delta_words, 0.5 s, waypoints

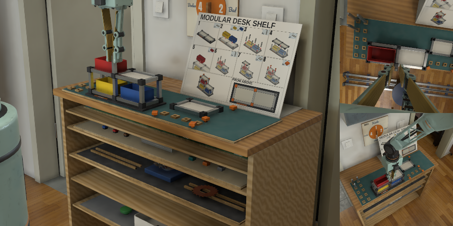R -189 383 1759, 0 100 0, 73 0 -68, 22. Camera 558, 0 32 95, 100 1 0

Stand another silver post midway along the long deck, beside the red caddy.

R left 1 up 47 away 17 tipaway 0
